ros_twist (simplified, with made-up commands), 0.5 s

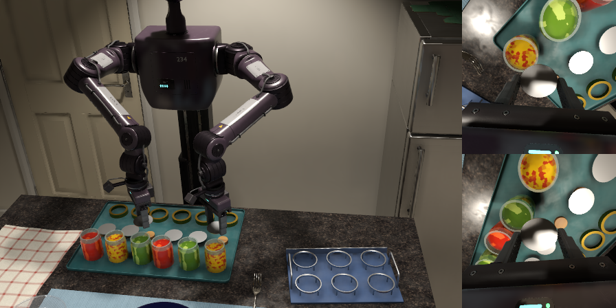R 543 -30 133, 0 0 -100, -83 -56 0, 61. L 551 212 130, -1 0 -100, -71 -71 0, 61. Base. Camera 1780 501 1101, -85 -16 -49, -16 99 -4

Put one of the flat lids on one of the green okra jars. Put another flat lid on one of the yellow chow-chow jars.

right_twist: {linear: {x: 0.087, y: 0.002, z: 0.019}, angular: {x: -0.01, y: -0.01, z: 0.26}}
right_gripper: {position: 0.055}
left_twist: {linear: {x: 0.086, y: 0.002, z: 0.018}, angular: {x: 0.00, y: 0.00, z: 0.00}}
left_gripper: {position: 0.056}
cmd_vel: {linear: {x: 0.000, y: 0.000}, angular: {z: 0.000}}
